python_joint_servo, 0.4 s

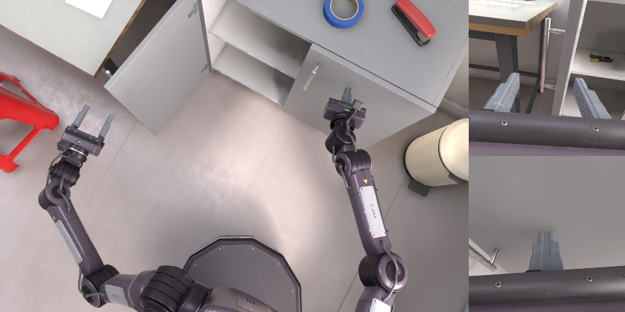R joints 71 1 -78 46 -16 -36 84, 797 63 705, 85 17 -50, 20 -98 0, 0. L joints -32 33 65 80 -48 23 30, 362 699 696, 98 12 -14, 12 -99 0, 70. Torso joints 467. Camera 301 186 1913, 12 7 -99, 49 -87 0
right.servo_j([1.234, 0.020, -1.361, 0.801, -0.281, -0.632, 1.460])
right.gripper.move(0.000)
left.servo_j([-0.550, 0.569, 1.131, 1.400, -0.840, 0.395, 0.523])
left.gripper.move(0.070)
torso.move(0.467)

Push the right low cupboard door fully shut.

right.servo_j([1.182, 0.258, -1.366, 1.285, -0.336, -0.853, 1.558])
right.gripper.move(0.043)
left.servo_j([-0.552, 0.568, 1.133, 1.401, -0.841, 0.397, 0.524])
